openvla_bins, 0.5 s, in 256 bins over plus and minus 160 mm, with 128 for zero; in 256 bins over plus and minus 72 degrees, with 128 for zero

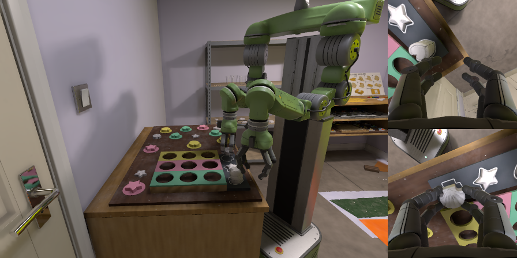R 157 93 894, 2 94 33, -29 32 -90, 36, tips 19 -25 146, 18 26 146, -18 26 146, -18 -26 146. L 203 139 657, 3 94 33, 79 18 -58, 41, tips 19 29 146, 18 -29 147, -18 -30 147, -18 29 147. Base. Camera 456, -3 -95 -33

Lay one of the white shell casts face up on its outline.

128 132 129 128 129 128 43 128 128 128 128 128 128 128 128 128 128 128 128 128 128 128 128 128 128 83 128 128 128 128 128 128 128 128 128 128 128 128 128 128 128
